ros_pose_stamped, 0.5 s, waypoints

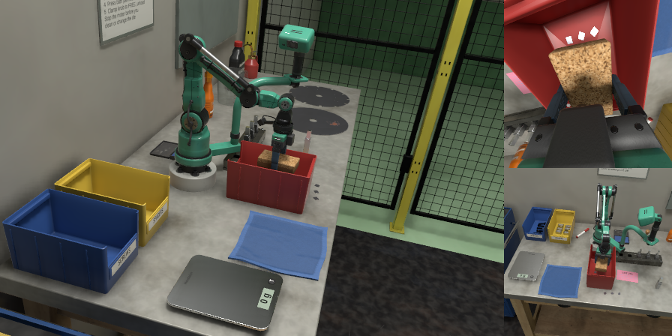R 169 191 998, 0 0 -100, 64 -77 0, 61. Camera 1120 -511 1595, -74 48 -47, 50 86 10
pose: {position: {x: 0.1687, y: 0.1912, z: 0.9979}, orientation: {x: 0.941, y: 0.338, z: 0.001, w: 0.001}}
gripper: {position: 0.0612}

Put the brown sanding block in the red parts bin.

pose: {position: {x: 0.1679, y: 0.1909, z: 0.9110}, orientation: {x: 0.924, y: 0.382, z: 0.001, w: 0.000}}
gripper: {position: 0.0512}
